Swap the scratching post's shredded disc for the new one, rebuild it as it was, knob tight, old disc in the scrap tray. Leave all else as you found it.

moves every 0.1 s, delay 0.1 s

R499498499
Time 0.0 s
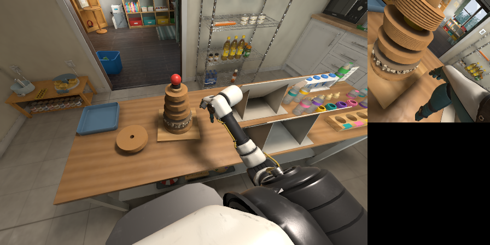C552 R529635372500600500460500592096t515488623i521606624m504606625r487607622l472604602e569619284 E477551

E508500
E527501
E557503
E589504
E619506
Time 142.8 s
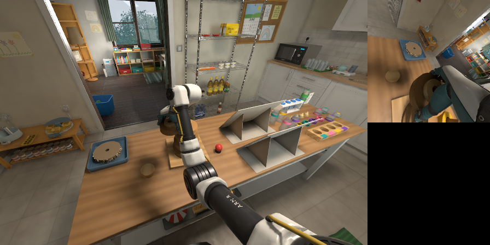C537 R480602381500600500413500550096t516486622i521608623m504602626r487599622l473598606e512601310 E480536

R531463530500503500500t497510502r500497501
R539476530
R541489530
R535503525501499500500
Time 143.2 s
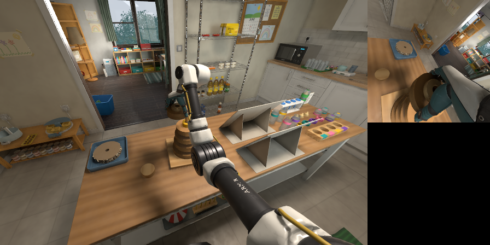C537 R490588393500600500416500554096t516486622i521608623m504602626r487599622l473598606e519587320 E480536

R525509519
R512508510
R504502503
hold
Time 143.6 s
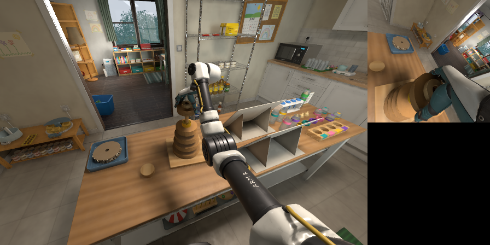C537 R501591401500600500416500553096t515486622i521608623m504602626r487599622l473598606e526582323 E480536

hold
hold
hold
R499505498500500501500
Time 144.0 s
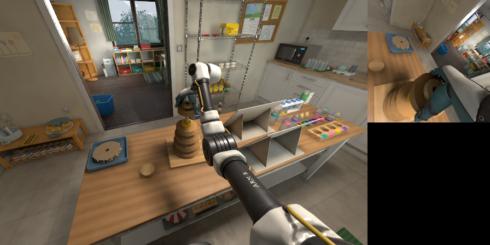C537 R501591402500600500416500553096t515486622i521608623m504602626r487599622l473598606e527582323 E480536

R498511497
R498515497499500501500
R499514497
R499513498t499509502i500489504r501498500
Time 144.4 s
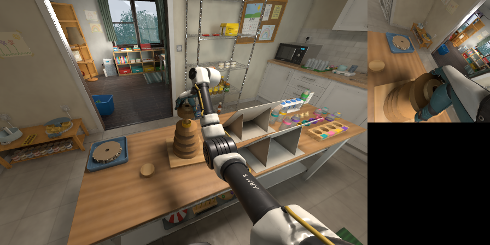C537 R501596401499600499415499553096t515486622i521608623m504602626r487599622l473598606e527585322 E480536

R499512498
R499507498
hold
hold
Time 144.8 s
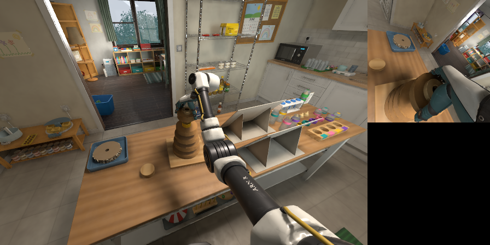C537 R501600401499600499416499554096t516486622i521607624m504603626r488600622l473598606e528588321 E480536

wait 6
R500508498
R500519498
R500525498
R499520498
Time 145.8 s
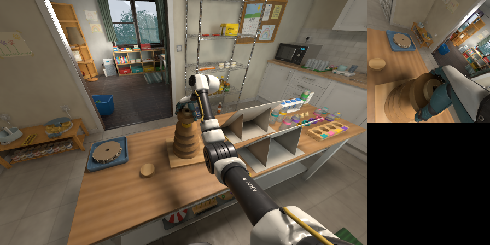C537 R501603401499600499416499554096t516486622i521607624m504603626r488600622l473598606e528590320 E480536

R499512498
hold
hold
hold
